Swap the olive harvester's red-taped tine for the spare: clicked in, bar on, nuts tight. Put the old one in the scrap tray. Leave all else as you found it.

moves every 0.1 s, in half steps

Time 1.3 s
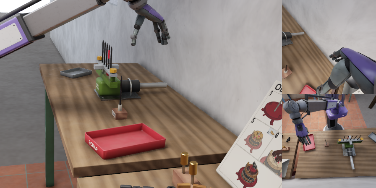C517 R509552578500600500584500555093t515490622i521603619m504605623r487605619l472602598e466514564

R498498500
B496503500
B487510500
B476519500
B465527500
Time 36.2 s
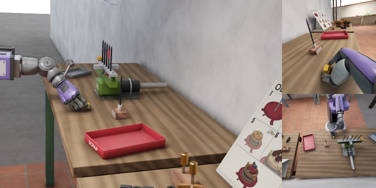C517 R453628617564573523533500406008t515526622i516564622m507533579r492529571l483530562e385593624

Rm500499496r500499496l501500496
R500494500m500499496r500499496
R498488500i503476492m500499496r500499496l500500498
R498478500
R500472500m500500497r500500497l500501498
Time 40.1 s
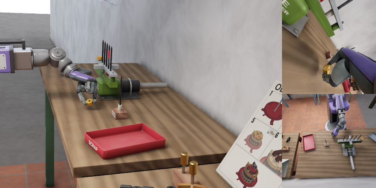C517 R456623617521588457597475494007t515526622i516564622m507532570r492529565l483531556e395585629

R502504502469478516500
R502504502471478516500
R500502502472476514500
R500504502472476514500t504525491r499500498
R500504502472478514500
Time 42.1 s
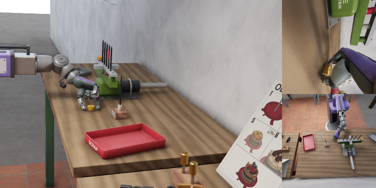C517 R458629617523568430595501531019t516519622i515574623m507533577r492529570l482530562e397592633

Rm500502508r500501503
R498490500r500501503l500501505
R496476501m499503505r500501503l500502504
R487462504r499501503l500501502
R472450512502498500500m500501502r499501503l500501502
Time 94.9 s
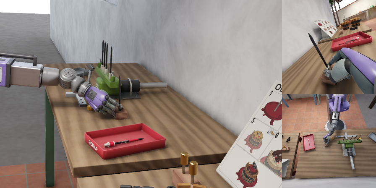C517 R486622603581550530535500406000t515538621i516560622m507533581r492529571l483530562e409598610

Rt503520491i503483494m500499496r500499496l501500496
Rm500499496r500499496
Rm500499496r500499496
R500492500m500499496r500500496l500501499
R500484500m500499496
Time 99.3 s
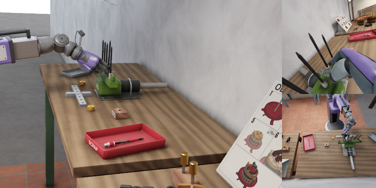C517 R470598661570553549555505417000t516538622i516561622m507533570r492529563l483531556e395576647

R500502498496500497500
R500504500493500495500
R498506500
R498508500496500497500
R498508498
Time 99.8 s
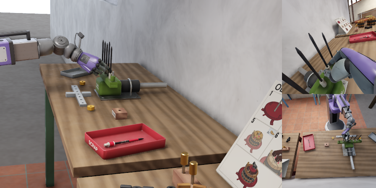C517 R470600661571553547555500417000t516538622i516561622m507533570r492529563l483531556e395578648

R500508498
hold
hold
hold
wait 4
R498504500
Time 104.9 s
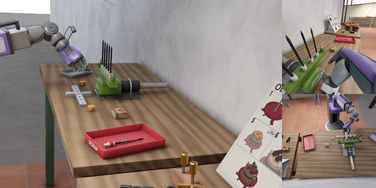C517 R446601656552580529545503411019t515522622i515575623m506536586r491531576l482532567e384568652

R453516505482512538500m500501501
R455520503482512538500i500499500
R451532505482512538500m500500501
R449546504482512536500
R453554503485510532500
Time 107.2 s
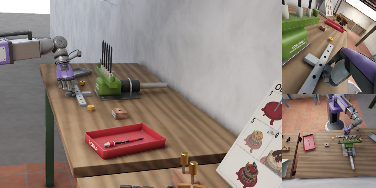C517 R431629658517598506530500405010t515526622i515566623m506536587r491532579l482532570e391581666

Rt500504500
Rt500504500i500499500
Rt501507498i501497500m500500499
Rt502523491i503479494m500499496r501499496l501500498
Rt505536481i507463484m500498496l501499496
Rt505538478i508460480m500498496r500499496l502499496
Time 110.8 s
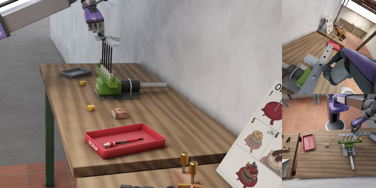C517 R461565668521597507532500405001t516532621i516564622m507532570r492528565l484531556e418526677

hold
hold
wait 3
R498504498
R498510498498502500500
R498514498
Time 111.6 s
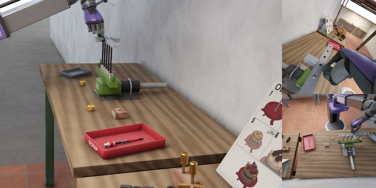C517 R460566668521597506531499405001t516532621i516564622m507532570r492528565l484531556e418527677

R498516498
R498518498
R498520498
R498520498
R498522498
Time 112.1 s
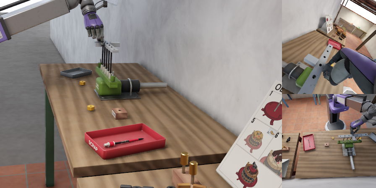C517 R460572668521597506531499405001t516532621i516564622m507532570r492528565l484531556e418532677

R498534498
R498548498
R498556498
R498554498
R498550498
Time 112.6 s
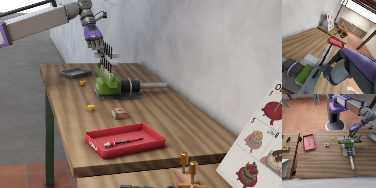C517 R460585668521597506531499405001t516532621i516564622m507532570r492528565l484531556e417543677

R498542498
R498532498
R500526498
R498522498
R498524498
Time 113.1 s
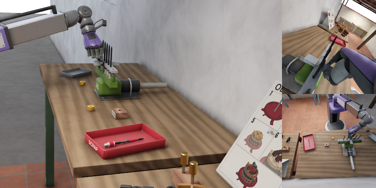C517 R460594668521597506531499405001t516532621i516564622m507532570r492528565l484531556e417551677

R498522500
R500518500
R498508498
hold
R498498498
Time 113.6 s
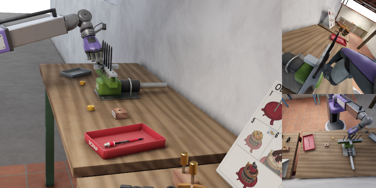C517 R460597668521597506531499405001t516532621i516564622m507532570r492528565l484531556e417555677

hold
hold
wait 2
R498498498503500496500t503520492i504477493r500500499
R498498498503500492500t501500500i500501500r500500501l500500501
Rt499500500r499500500l500500499
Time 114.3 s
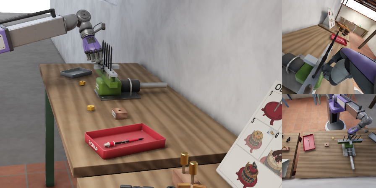C517 R460597668524597507531499405004t517531622i517566623m507532570r492528565l483531556e416555676

R498498498t499499500i499501500r500500499l501500500
Ri499500500r500500499l501500500
R496498497t500499500l500500501
R487494494t500495499i500504500m500500501r500500501
R475486490500500502500t500489500i500509500m500500506r500500504l500499505
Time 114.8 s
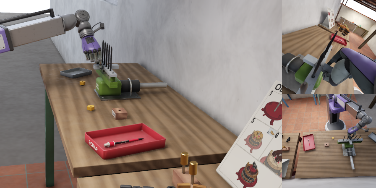C517 R459597668524597507531499405008t516527621i516569623m507532571r492528566l483531556e414555676

R464472484499500504500t499492500i499509500m500502510r499502509l499500507
R459458480497500506500t499498501i499503500m500502507l500500508
R467438479t499499500i499502500m499503509r499502506l499502509
R479420479m499502507r500501505l500502507
R491404478t500499500i500500499m499502507r500501503
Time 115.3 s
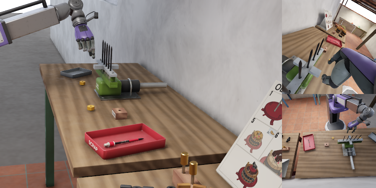C517 R451582663522597506531499405020t515521622i515577623m506535584r491531577l482532568e408544672

R498396475i500498500m500501503
R504400458m500501502l500501502
R506420436502496500500
R507460412502492500500
R507502400500488500500
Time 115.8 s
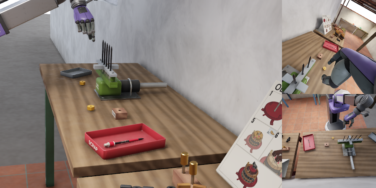C517 R452564648521597508535500406020t515521622i515575623m506536586r491531578l482533569e409526661

R508534396500488498500
R506550404500488498500l500500501
R506554422500482498500
R505550442502472498500
R502546458503466496500
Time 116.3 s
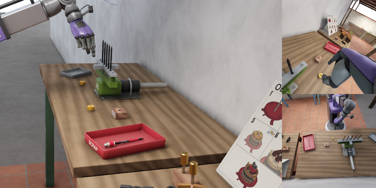C517 R454576628520597513552501414020t515521622i515575623m506536586r491531578l482532570e405537638

R501548464505464497500
R501552466505462497500
R501556466505462497500
R501558466503462496500
R503558468503462496500
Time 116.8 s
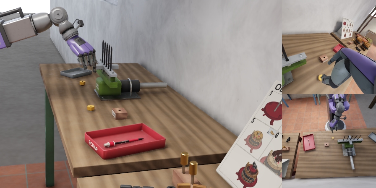C517 R455591620517596522577502436020t515521622i515574623m506536586r491531578l482532570e400550620

R503560468505462497500
R503560466505462497500
R503558466505462497500
R503560468505462497500
R503560468505462497500
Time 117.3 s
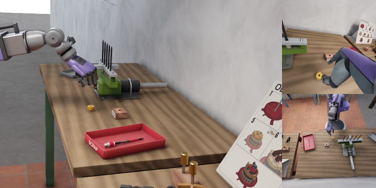C517 R455607612510595531594501466020t515521622i515574623m506536586r491531578l482532570e398564603

R502558470503464496500
R503552478503470496500
R501544490502478498500
R502538502
R502528510500496500500
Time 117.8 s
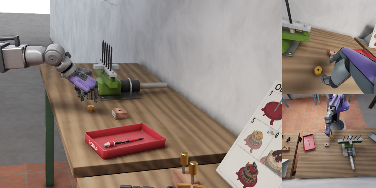C517 R456619610505594534599500486020t515521622i515574623m506536586r491531578l482532570e400575593

R500516510
hold
hold
hold
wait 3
R501510506
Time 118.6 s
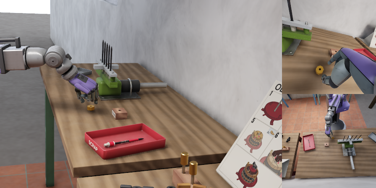C517 R456620611505594534599500486020t515521622i515574623m506536586r491531578l482532570e401577594

R502520514
R503528521
R503530521t500501500i500497500
R501528518t500505500i500494500
R502522516i500494500
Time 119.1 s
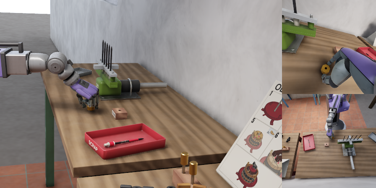C517 R457628615505594534599500486015t515523622i515571623m506536587r491531578l482532570e401582598

R501512508t500504500i500493499
R500502502t500504500i500493499
Rt500504500i500497500
Rt501506498i501496499m500500499
Rt502513496i502489498m500499496r500499496l501499497
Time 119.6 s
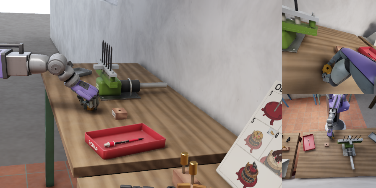C517 R457629616505594534599500486010t515526622i515567623m506536586r491531578l482532570e401584599

Rt502517494i503482496m500498496l501499496
Rm500498496r500499496l502499496
Rt501516495i502481496m500498496r500499496l501499496
Rm500498496r500499496l501499496
R500492500m500499496r500499496l501499496
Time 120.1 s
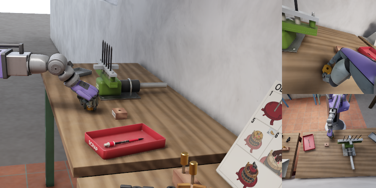C517 R457629616505594534599500486008t515526622i515564622m506533580r492530572l483531563e401584599

R500480500i502484496m501499496r500499496l501500496
R500464502i502485496m501499496r500499496l501500497
R501452506500496500500t501519494m500499496r500499496l500500498
R502446512500486500500m500499496r500499496l500500498
R506440517500474500500
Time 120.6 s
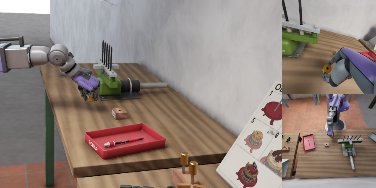C517 R457618618503594534600500492007t515526622i515565623m507532574r492528568l483530558e403576599

R509436522502466500500t502518494m500500497r500500496l500501499
R511432524502464500500
R512430528500462500500
R516432531500462500500i503483496m500500498r500500497
R521440534502462500500
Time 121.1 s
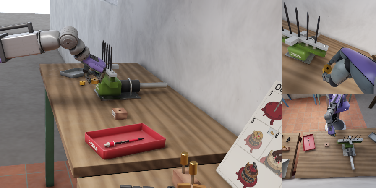C517 R461601625492594533597500524007t515527621i516566623m507532571r492528565l483531557e413562598

R527446534502462500500
R533452535502462500500
R539456538502462500500
R545464539500464500500
R548466542500464500500
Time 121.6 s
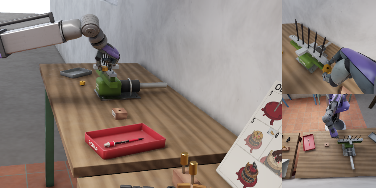C517 R469591634482594529585500552007t515527621i516566623m507532570r492528564l483531557e432551601

R545472539502466500500
R538482532502470500500
R525500522500478500500
R511516510
R502520502
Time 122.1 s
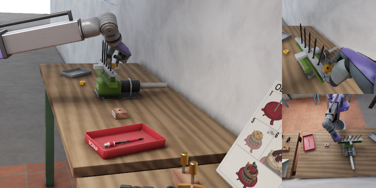C517 R477590641476594524571501570007t515527621i516566623m507532570r492528564l483531557e448549605

R498512500
hold
hold
hold
Rt503517495r500501498
hold
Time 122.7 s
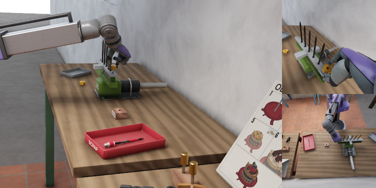C517 R477591641476594524571500570007t516527621i516566623m507532570r492529564l483531557e447551605

hold
R500502500500500498500
R500506500499500496500
R500510500
R498510500
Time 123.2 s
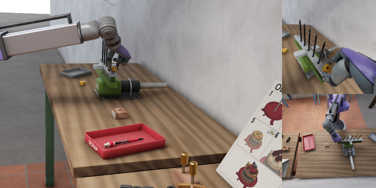C517 R477593641477595524571500570007t516527621i516566623m507532570r492529564l483531557e447552606

R498506498500506500500
R498502498500512500500
R498498500500524500500
R496498499500532500500
R496500499500538498500
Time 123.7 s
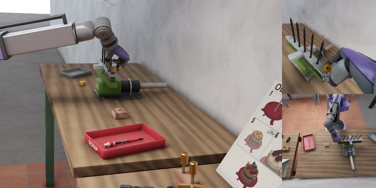C517 R477593641482594527583500556007t516527622i516565623m507532570r492529564l483531557e442553607

R496500499498540498500
R496500499498542500500
R496500499500542500500
R496500499500540500500
R496500499500536500500
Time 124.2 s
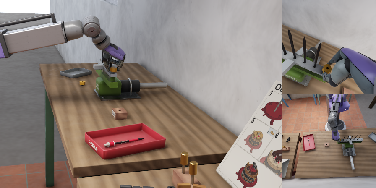C517 R477593641493595532597500523007t516527622i516565623m507532570r492529564l483531557e431553611

R496500499500528500500
R498500500500518500500
R498500502500510500500
hold
hold
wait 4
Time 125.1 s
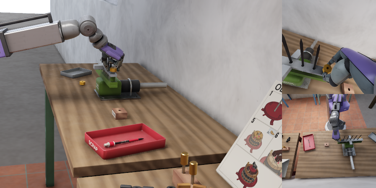C517 R477593641497595533599500511007t515527622i516566623m507532570r492529564l483531557e427553614

R500500500504500501500t501508498i501491498r500500499l501500500
R500500498508500501500t500501500i500501500r500499500l500500499
Rt500499500r499500500l500500501
Ri500501500r500501500l500500501
Rt500499500r500501500
R500498502i500501500
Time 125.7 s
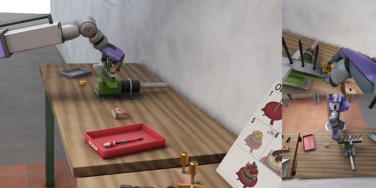C517 R477593641496593536599500511010t515525622i516567623m507532570r492529564l483531557e428554613

R505498507t500498500i500502500
R510498514
R516498525t501499499
R511500532
R477498521t502504499
